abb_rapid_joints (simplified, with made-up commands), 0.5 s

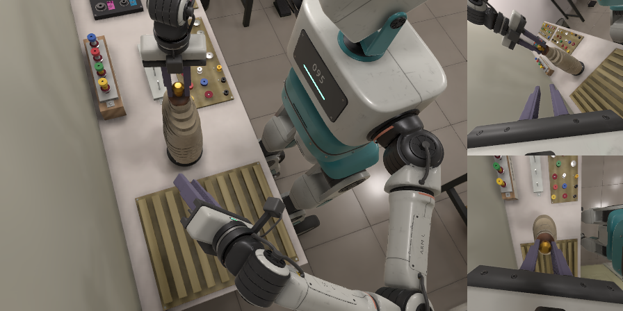R joints 144 23 -131 98 -42 75 157, 431 -131 335, 0 1 -100, -95 30 0, 29. L joints 84 56 -59 95 -55 72 85, 499 125 404, 15 -82 -55, -62 35 -70, 25. Torso joints 365. Base. Camera 553 338 1057, -23 -33 -92, -92 39 8
T_ROB_R: MoveAbsJ [144.1,23.1,-131.2,97.9,-41.9,75.4,157.4], v10, fine, tool0;
T_ROB_R: g_MoveTo 28.9;
T_ROB_L: MoveAbsJ [83.6,55.9,-58.7,95.4,-55.4,71.5,84.5], v10, fine, tool0;
T_ROB_L: g_MoveTo 25.2;
Set_torso [364.7];
Set_base [0.0,0.0,0.0];

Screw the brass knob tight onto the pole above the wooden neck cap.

T_ROB_R: MoveAbsJ [145.1,22.1,-132.7,97.8,-40.5,74.8,164.7], v20, fine, tool0;
T_ROB_R: g_MoveTo 41.9;
